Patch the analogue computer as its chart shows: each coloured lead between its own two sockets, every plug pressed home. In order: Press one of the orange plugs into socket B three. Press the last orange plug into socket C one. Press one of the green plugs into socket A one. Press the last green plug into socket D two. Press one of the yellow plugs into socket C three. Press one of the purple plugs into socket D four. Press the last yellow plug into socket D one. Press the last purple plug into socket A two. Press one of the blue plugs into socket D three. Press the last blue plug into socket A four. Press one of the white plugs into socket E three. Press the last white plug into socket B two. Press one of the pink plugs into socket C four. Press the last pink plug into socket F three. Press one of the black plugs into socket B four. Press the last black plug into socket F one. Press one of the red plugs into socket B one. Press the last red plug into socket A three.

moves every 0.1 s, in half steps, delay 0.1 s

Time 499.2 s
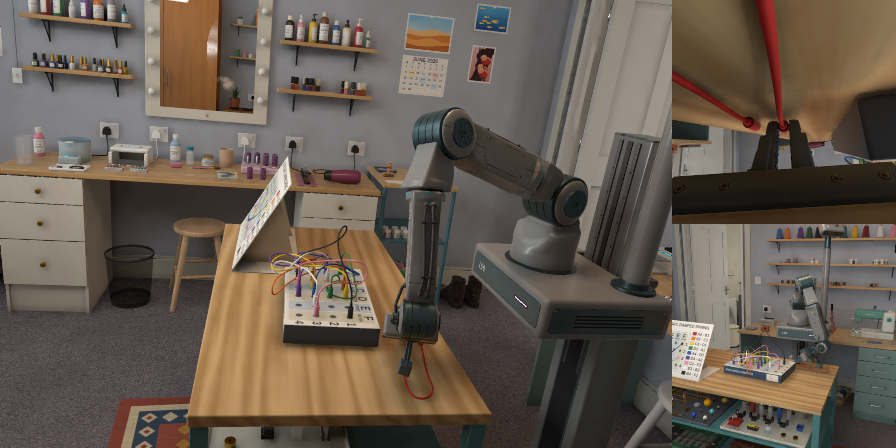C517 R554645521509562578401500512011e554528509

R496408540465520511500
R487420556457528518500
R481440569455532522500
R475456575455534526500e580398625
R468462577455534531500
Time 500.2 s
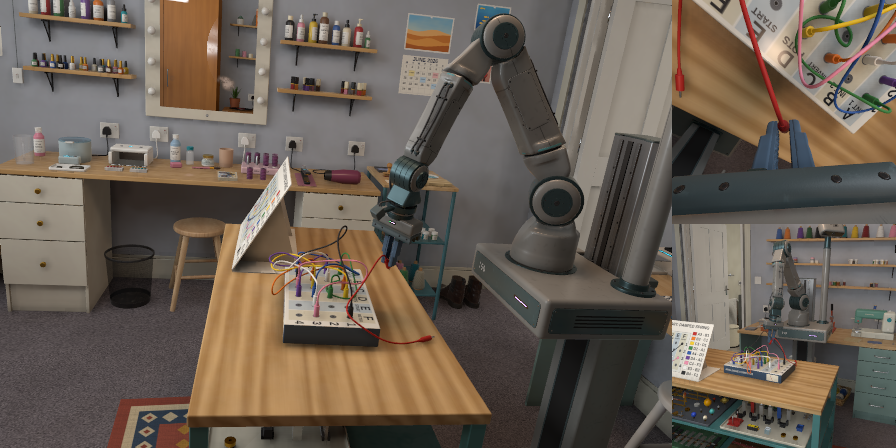C517 R542619557488599505429488569011e588484565

R463502552464520526500
R466506548466520525500
R464508549463522528500
R461512548463524531500
R465522532471524529500
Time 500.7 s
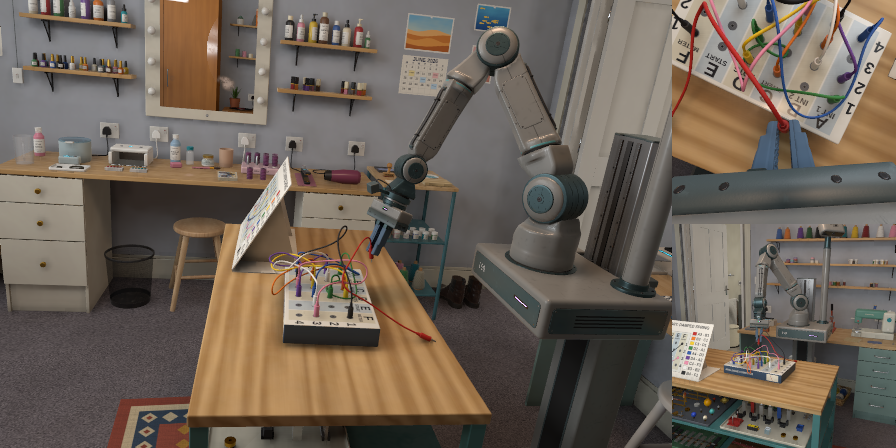C517 R533619571462590478447498585011e598493597

R474530511482520525500
R486524496492512514500
hold
hold
hold
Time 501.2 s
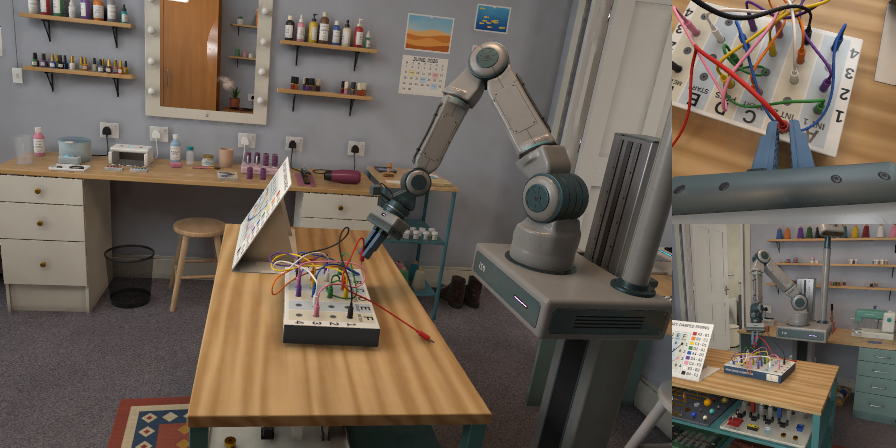C517 R530623572449583476456499590011e596498603

hold
hold
hold
hold
R483516494
R468528489
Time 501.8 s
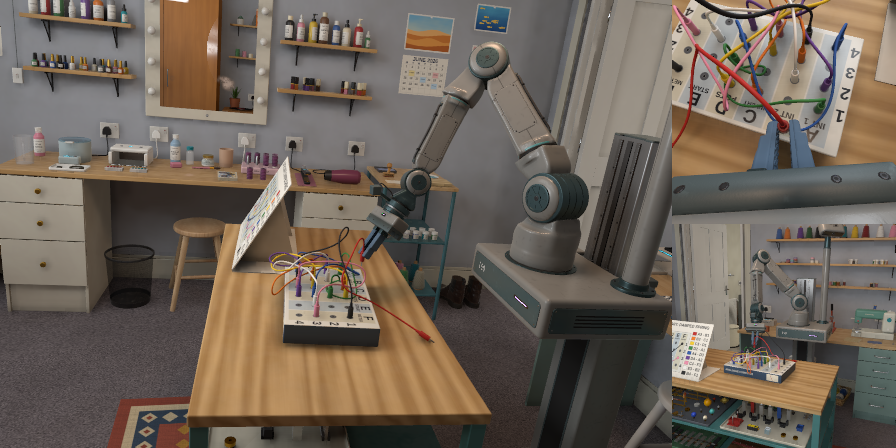C517 R529623572449583476456499590011e595499603

R461526488
R460516491
R461508493498500501500
R464506494
R477504497
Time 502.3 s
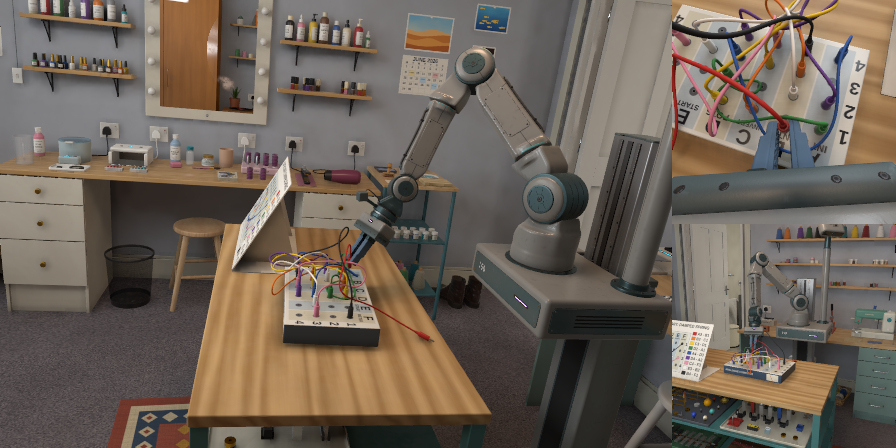C517 R520627570449582475456500590011e586503602

hold
hold
hold
R497522495
R498536492499500503500
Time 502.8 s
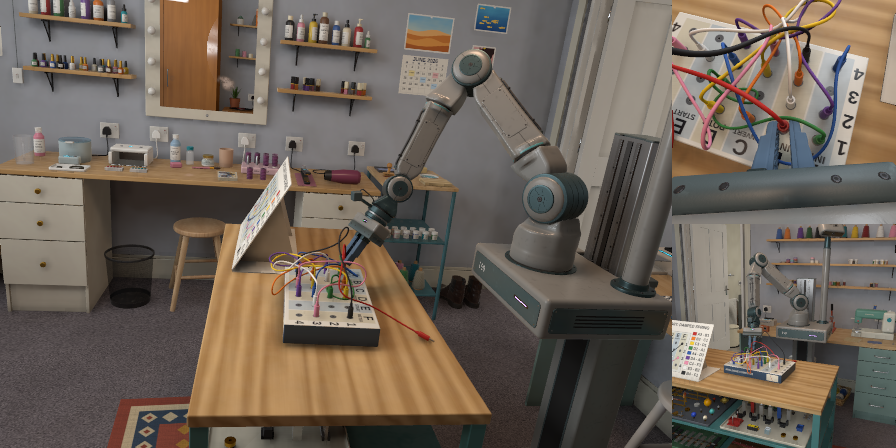C517 R518628569449582475456500590011e584504602

R497532495
R499518498
R499510498
R497512499
R497516499
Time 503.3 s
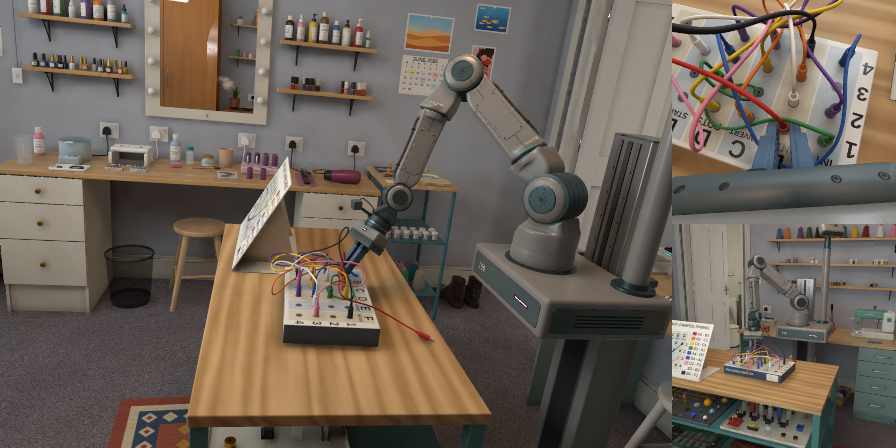C517 R518633568448582474456500590011e581508602

R497516499
hold
hold
hold
R497516499
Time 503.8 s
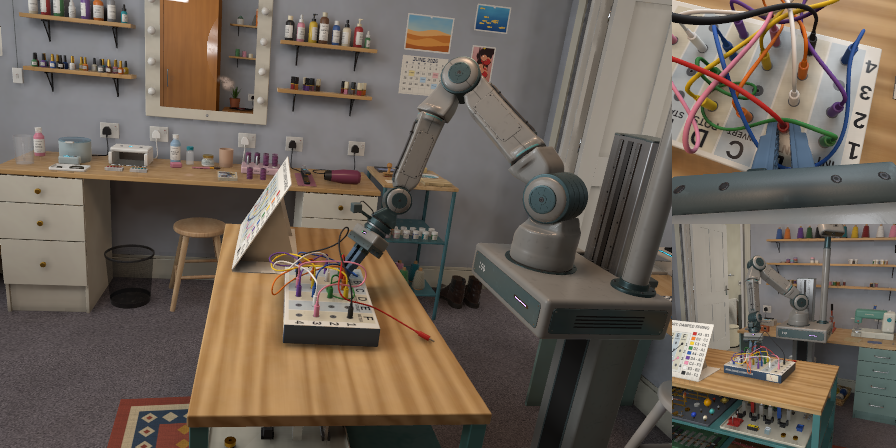C517 R518635568448581474456500590011e580508602

R498526501499500498500
R498528501
R497532499499502498500
R497526499
R498524501
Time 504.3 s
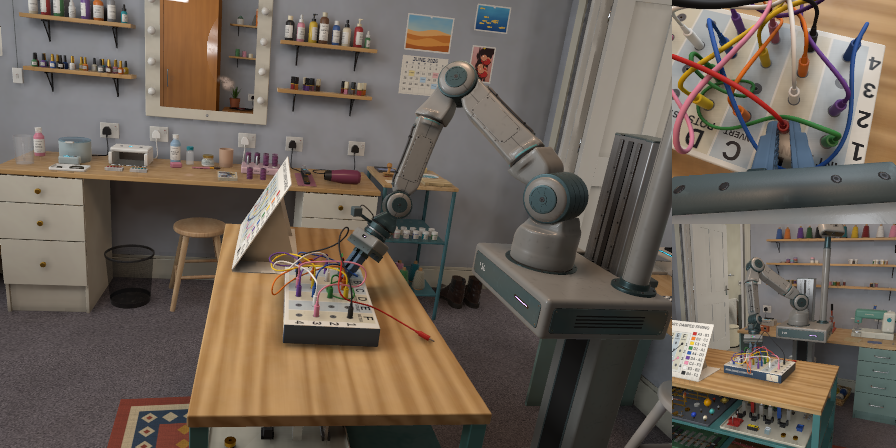C517 R518637568446580474456500590011e578511604

R498518501
R498512501
R498510501
hold
hold
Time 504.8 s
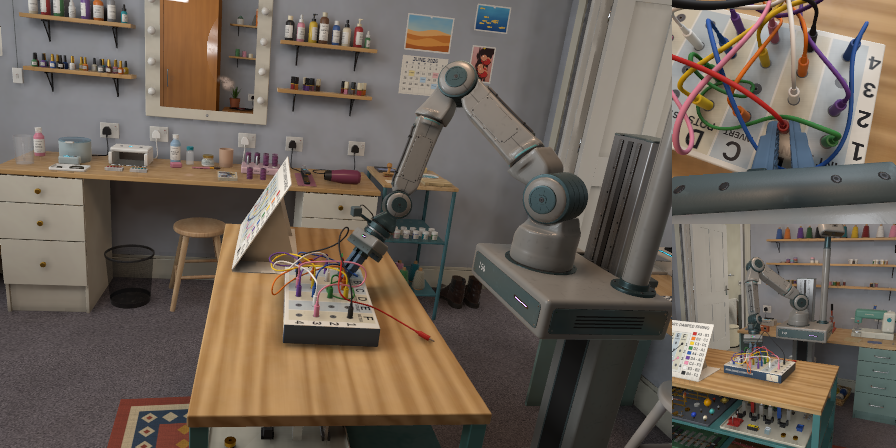C517 R518637568447581474456500590011e579511604

R498510501501500497510
hold
hold
hold
R506488503
R519466509
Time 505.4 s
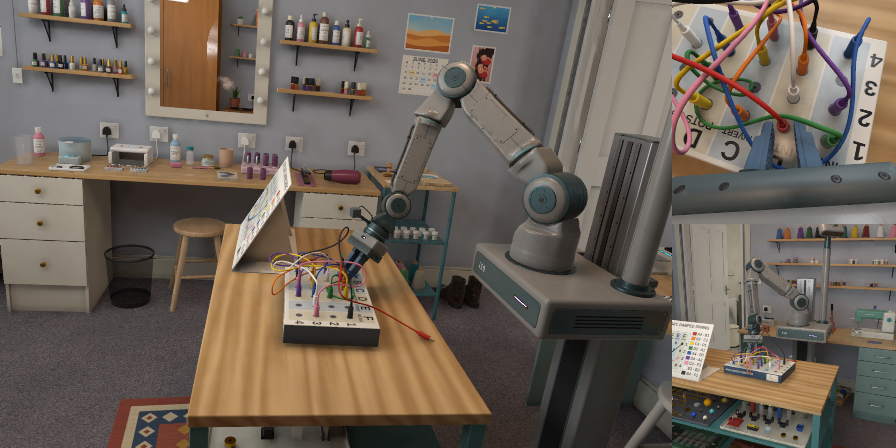C517 R518638568448581474456501590021e579510603

R532442516
R540428521
R551426516503502494500
R566432505507508484500
R579448484512516470500
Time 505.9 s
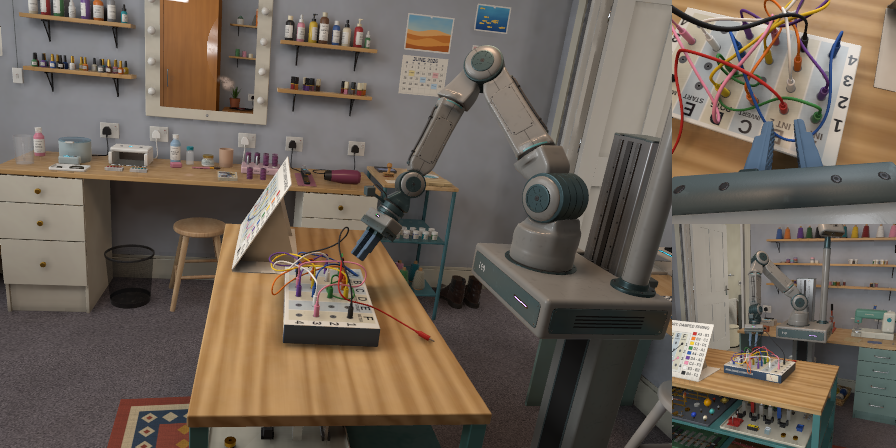C517 R529620573450583476458500591021e600493600

R588468464517524458500
R582486450517530453517
R566498443512530453500e500460382
R551508440510530454500e488484424
R541518432508534451500
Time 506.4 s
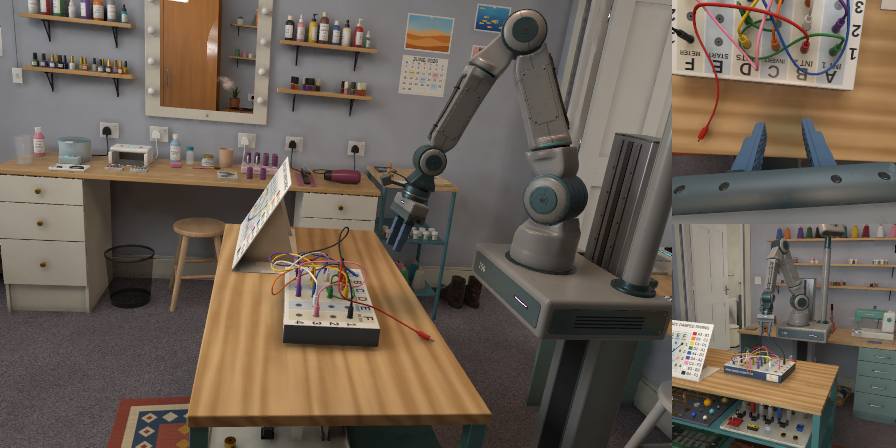C517 R550613562482598496480501598038e601479567

R535526417505538449500
R532530409502538448500
R532534412497536448500
R522544415492534451500
R510556422491530457500
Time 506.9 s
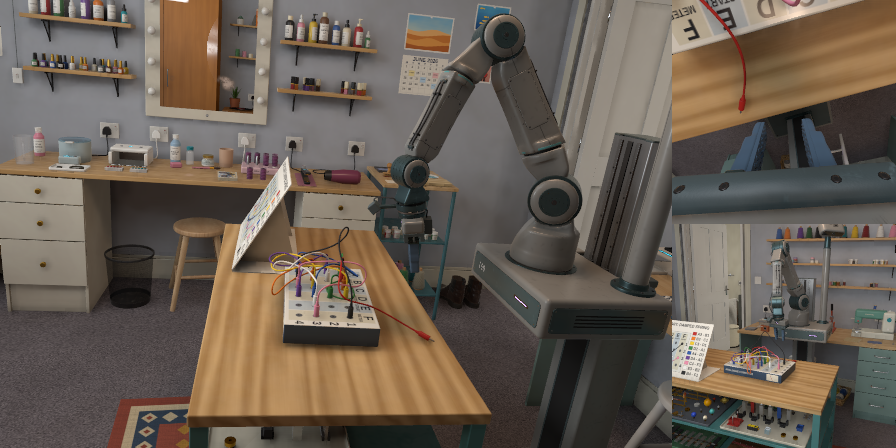C517 R560619540527596497514500599038e578490563

R495568440492522467500
R486574457493516476500
R483568471494512482500
R483554480496508489500
R488530488
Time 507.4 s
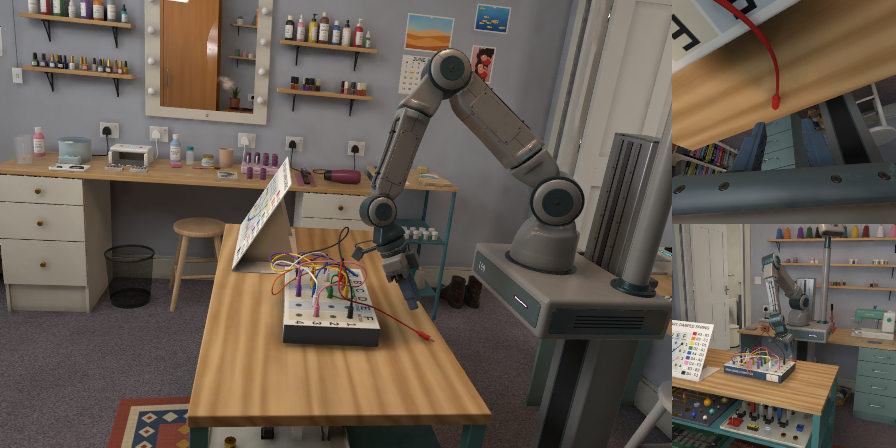C517 R559636527550586485531499595038e557511564

R495512496
Re506494510
hold
hold
R518516492499512498490
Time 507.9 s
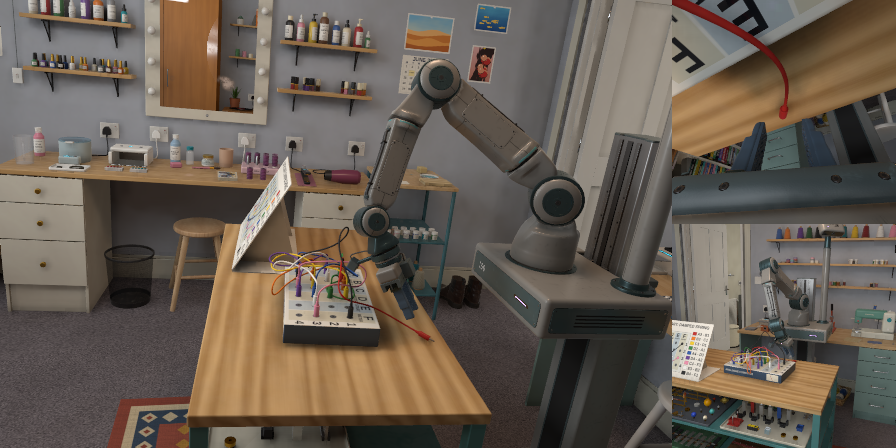C517 R558639526550585484531500595038e556512565

R536528486499522498500
R535538489499522498500
R523540491499516498500
R510542497499510498500
R500540500
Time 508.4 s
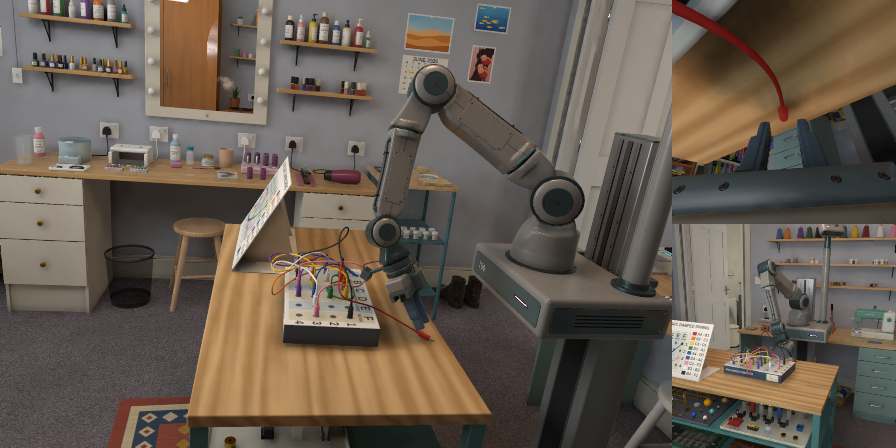C517 R565646524548584476545500589028e553518568

R496532500
R496522500
R497512499
R498510501501500502472
hold
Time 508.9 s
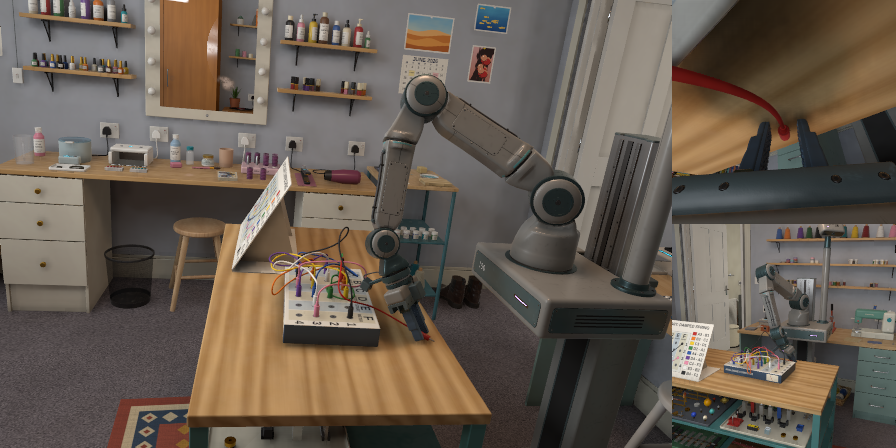C517 R565651524548584475546500589028e551521567

hold
hold
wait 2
R498480501500498500500
R496450505502496503500
R489426520505486513500
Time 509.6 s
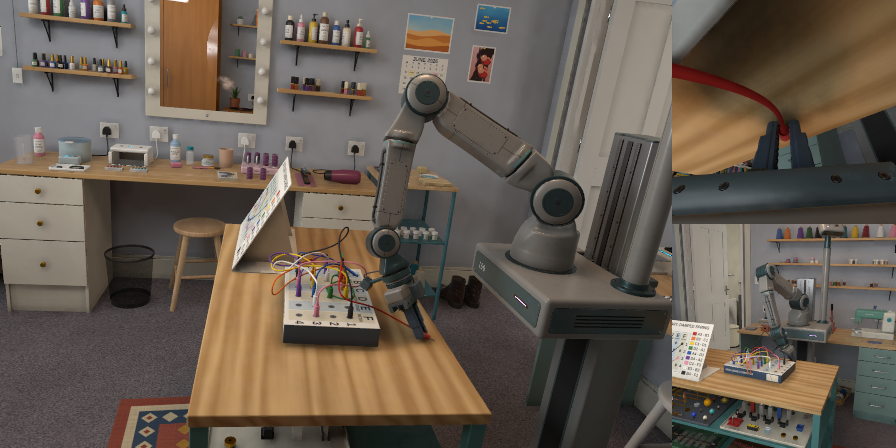C517 R565648524547585476546500589011e554516567

R481420539510474524500
R471418554513464534500
R464420561514460540500
R460420563511458542500
R460422563506458543500
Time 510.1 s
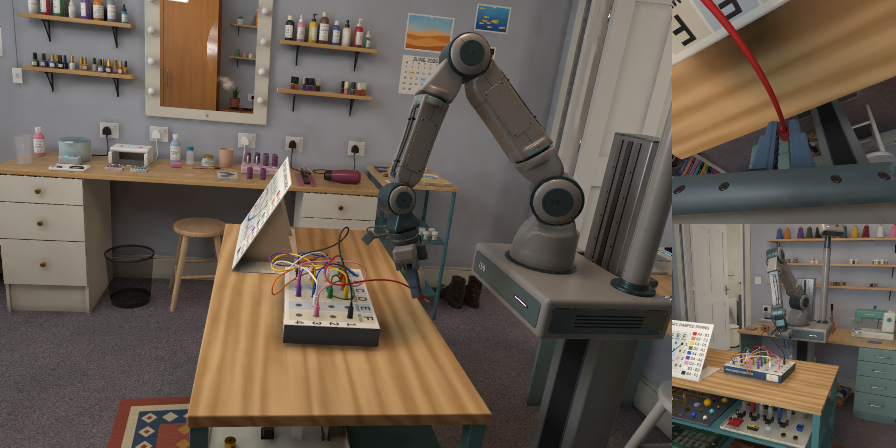C517 R558626537525597495519501598011e579489561

R458430567504456542500
R453442570501454541500
R447462575496452537500
R444478582494450534500
R439492585490450531500
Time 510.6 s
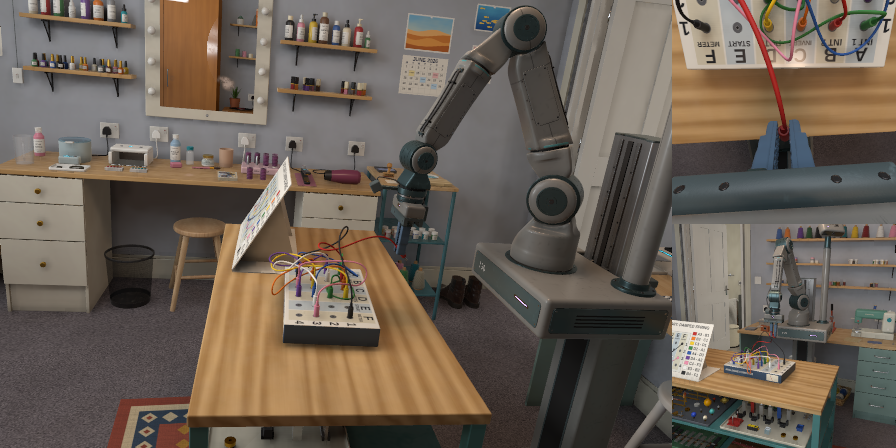C517 R546610556489599497476500597011e600479567

R441502586488448528500e532522606
R441506586485448525500e534542633
R440504587482446525500e545564659
R436506584480446526500
R432510577479446524500
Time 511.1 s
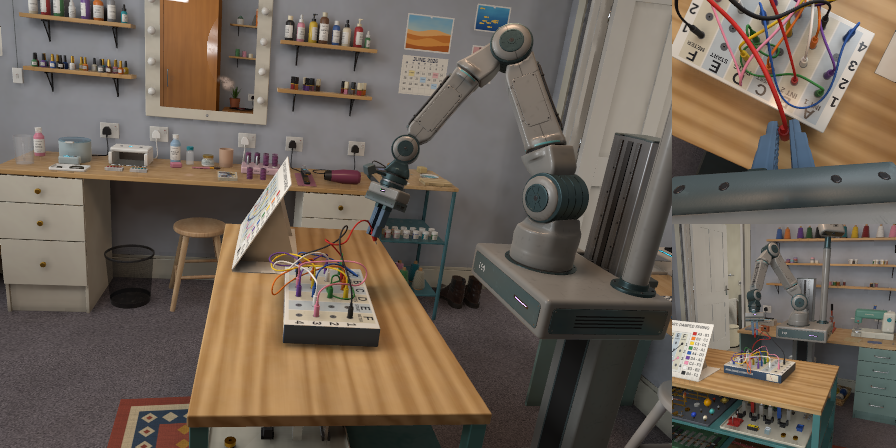C517 R531609579471592473433501574011e606495605

R426520555480450517500
R419532529484454512500
R414540504488460507500
R415544490491464505500
R423544483491470505500
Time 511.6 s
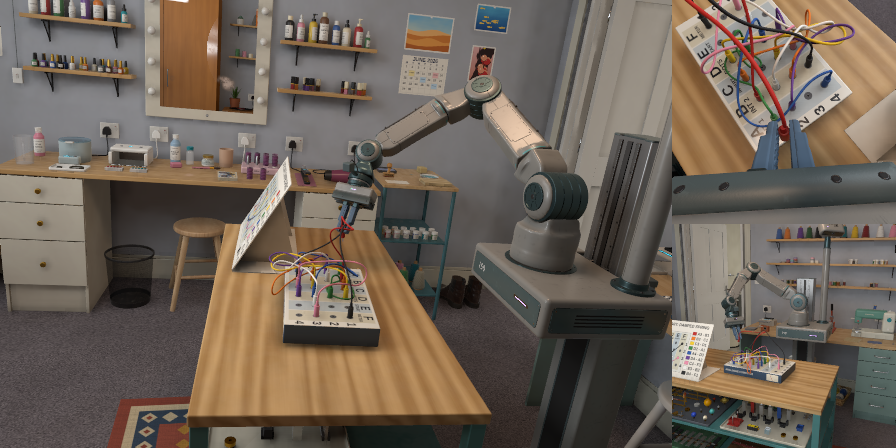C517 R511615588478582447408500539011e595526626

R431542481493474504500
R450534474497482502500
R468526465498490501500
R483520463
R490520464
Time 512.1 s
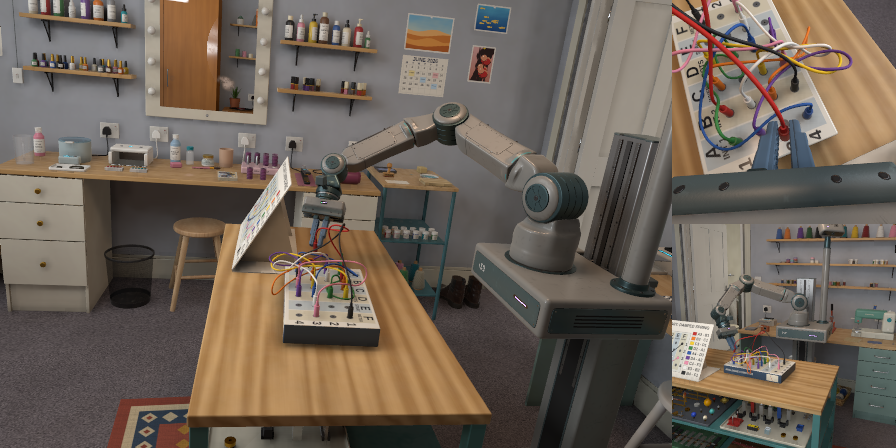C517 R497624581486579440402499522011e581539624

R495514475
hold
hold
hold
hold
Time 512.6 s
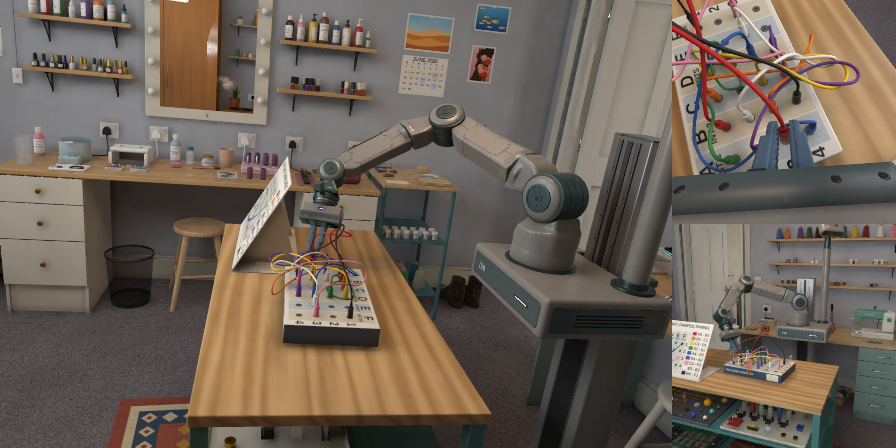C517 R497626577486579440402499522011e580539623

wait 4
R497512499499500498508
R498522497497500499500
R498524497
R499522498
R497518499
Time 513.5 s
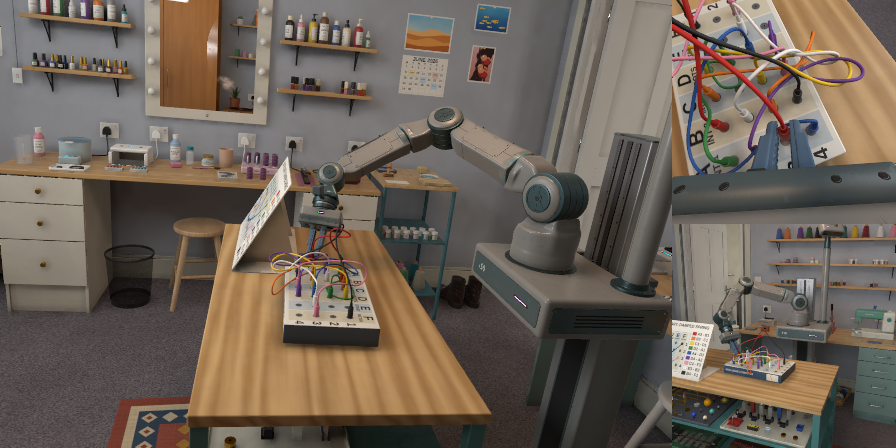C517 R497629577486578439402500522012e579542624

R497516499
R497514499
R497514499
R497514499
R497514499
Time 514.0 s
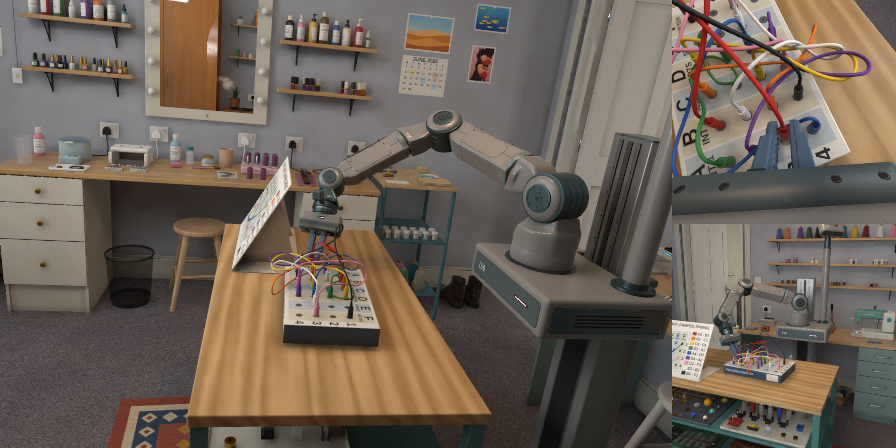C517 R497632577486578439402500522012e579544624

R497512499
R498510501
R499508503
R499508505502500499500
R498508508510500497500
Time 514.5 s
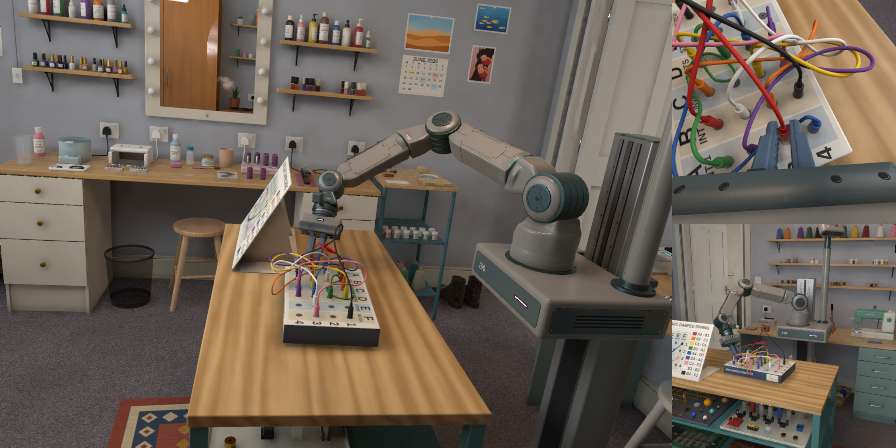C517 R497633577486578439402500522012e579545624

R498508508516500495500
R498510504506500499508
R498510504492500502500
R498508504489500502500
hold
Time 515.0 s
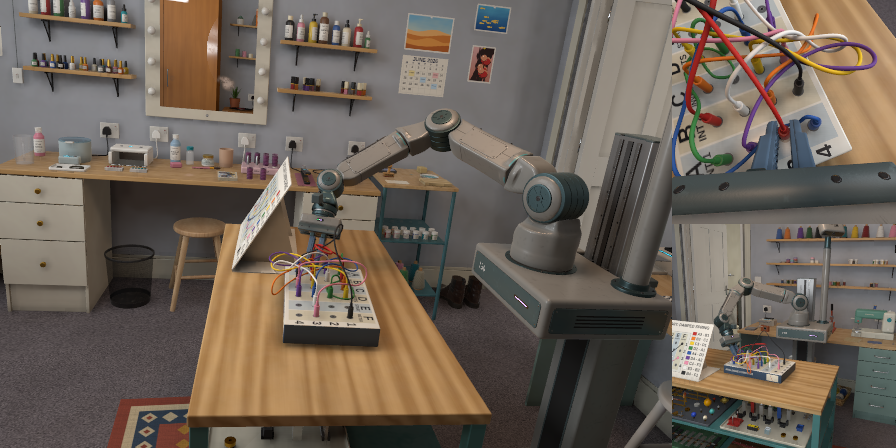C517 R497634578486579440402500522012e578545624

hold
hold
hold
R498518504500500500490
R498526504
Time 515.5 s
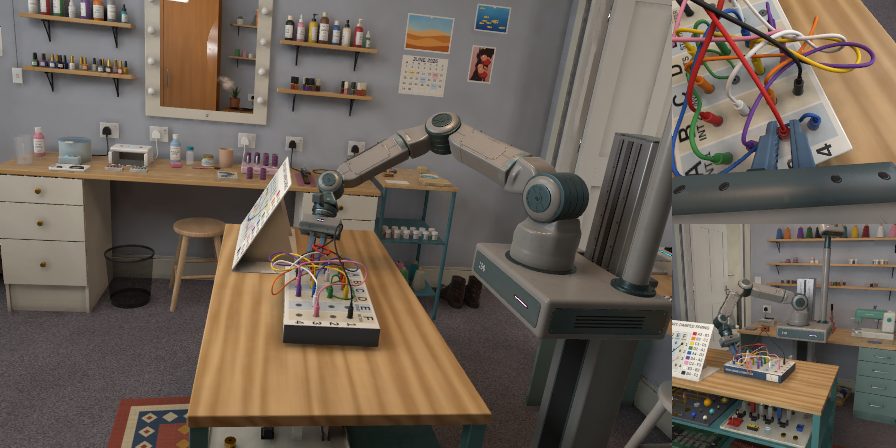C517 R497634578486578439402500522011e578546624

R498528504
R498530504
R497530502
R496524500
R495524499
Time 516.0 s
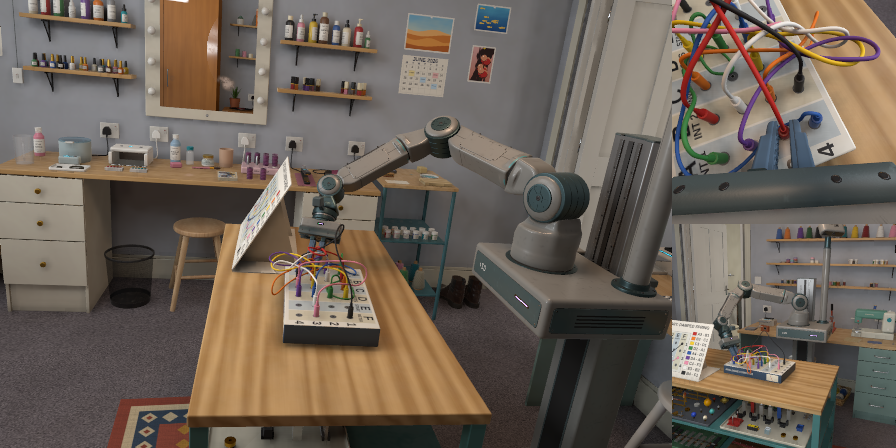C517 R497636578486577438402500522011e578548625

R496524498
R499524498
hold
R498526501
R498524501502500499500
R498518501
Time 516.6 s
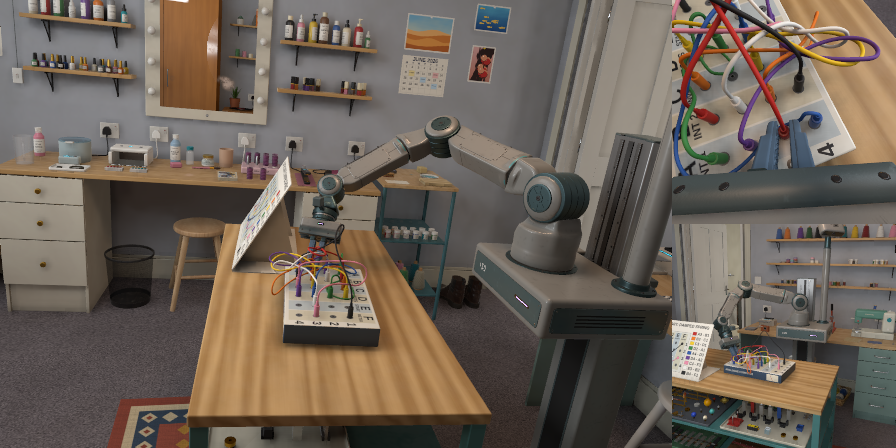C517 R497636578485577438402499522011e579548625

R497512499
hold
hold
R497512499502500499510
hold
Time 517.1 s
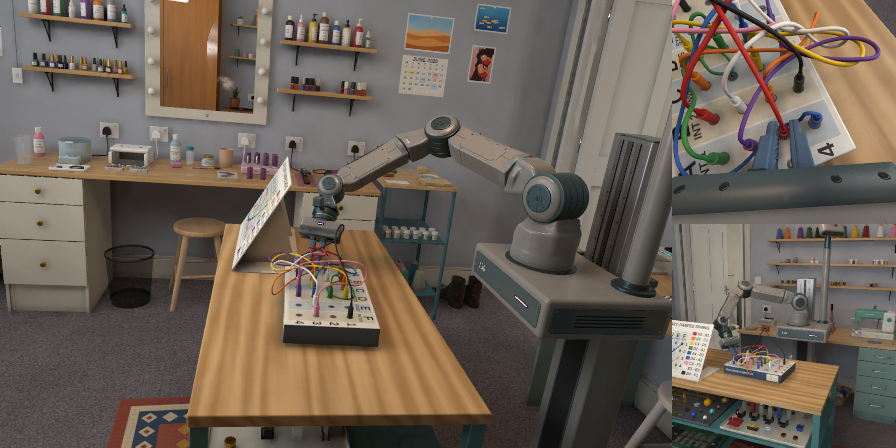C517 R497636578486577438402499522013e578548625

hold
hold
R501492509506500499500
R504468526514500496500
R508446542520502495500
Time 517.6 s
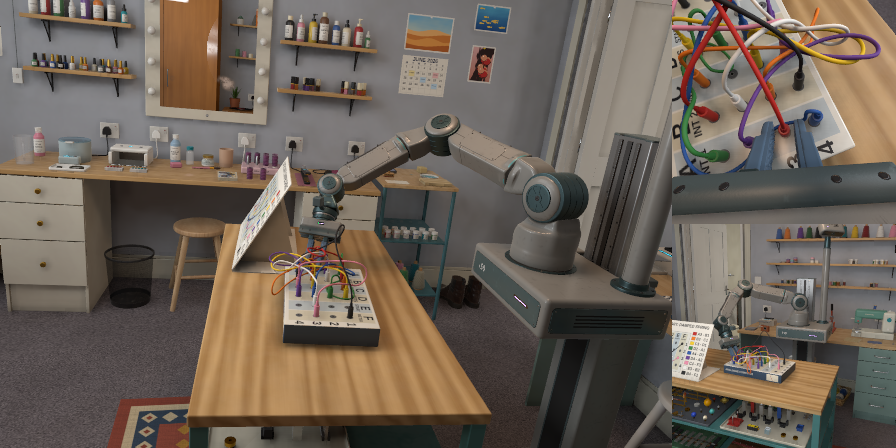C517 R498634580487580442402499522021e579543624

R516432546522502494500e534410487
R528424544522506494500e550402487
R546416535518514494500
R567418528513520495519
R585426522509522495500
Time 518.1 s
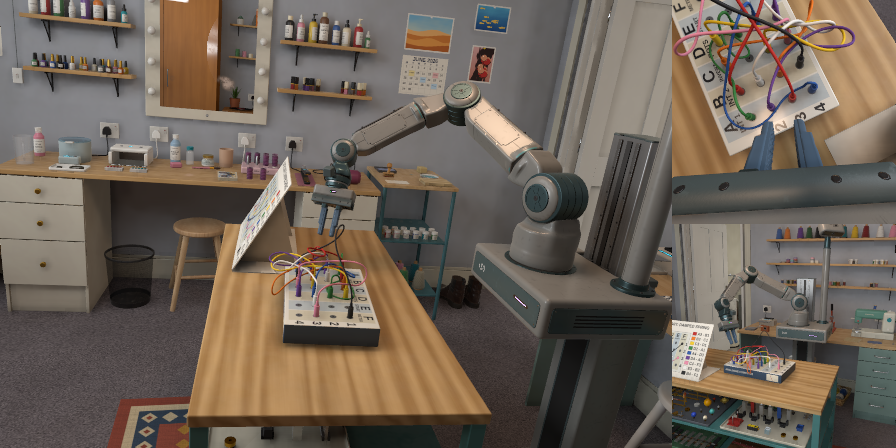C517 R509612591486590458405499531030e591518619

R596442518505524497500
R603460514503526498500
R594474510501524497500
R573482506501518497500
R543490502501510497500
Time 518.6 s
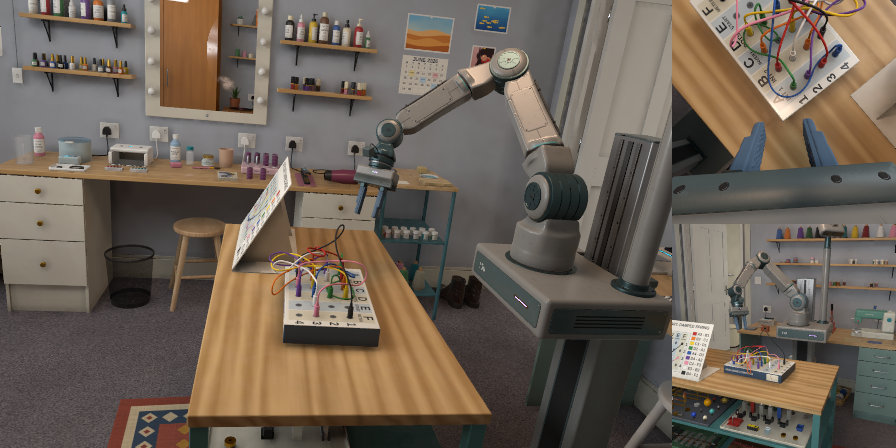C517 R533601595479591465414499551040e616497611

R517498502499504498500
hold
hold
hold
hold
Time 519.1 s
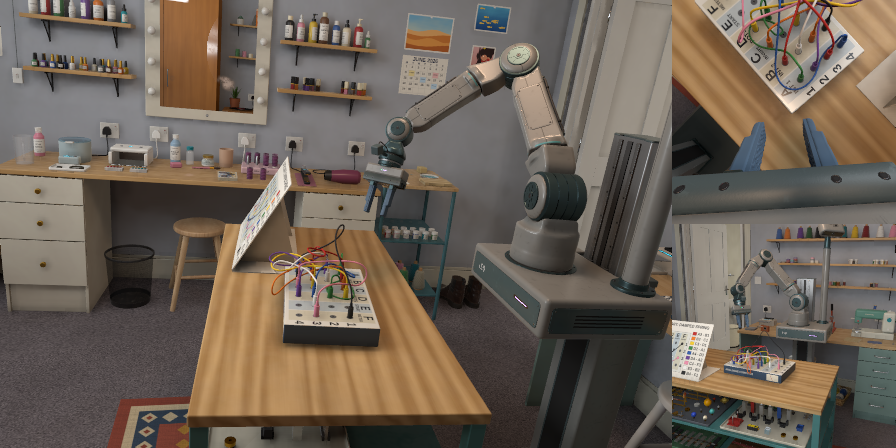C517 R536600595479591465415500553040e618496610

hold
hold
hold
hold
hold
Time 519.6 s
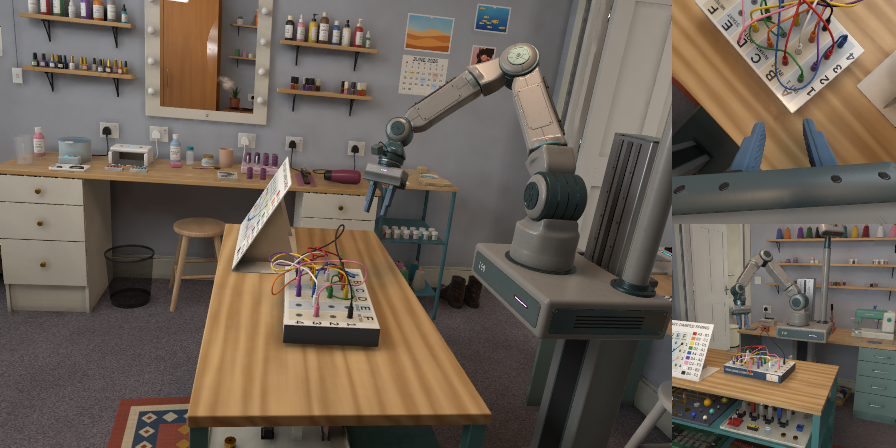C517 R536600595479591465415500553040e618496610

hold
hold
hold
hold
hold
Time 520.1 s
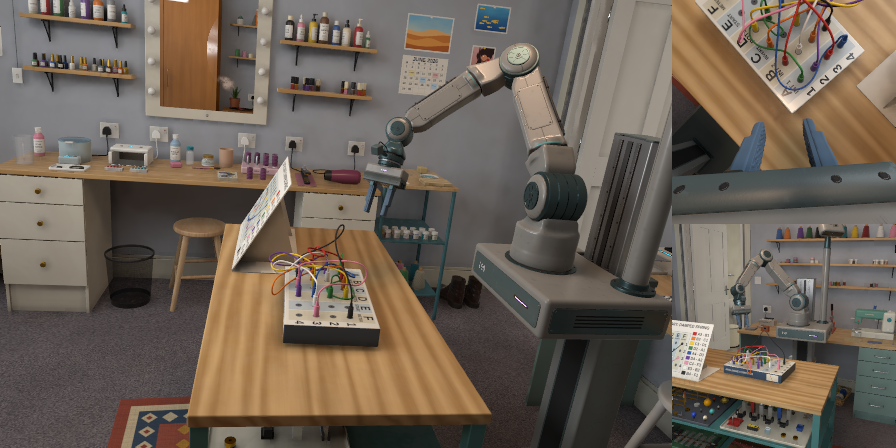C517 R536600595479591465415500553040e618496610

done
